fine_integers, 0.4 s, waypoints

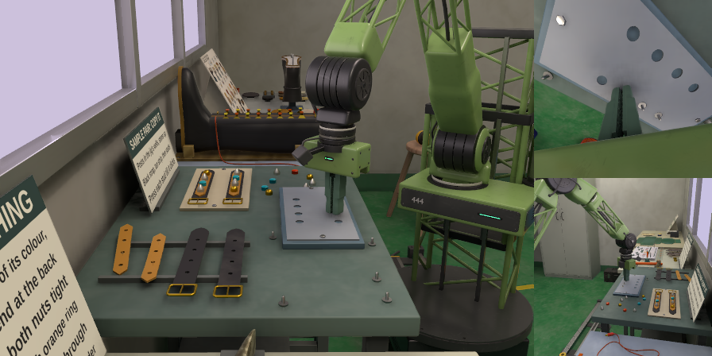R 814 39 812, 0 0 -100, -1 -100 0, 3. Base. Camera 1618 528 1181, -74 -60 -30, -63 78 0
81355,3867,81250,-31409,128,26,330,0,0,0

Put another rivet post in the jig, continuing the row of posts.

81355,3869,81256,-31423,-1,-2,1400,19,7,4
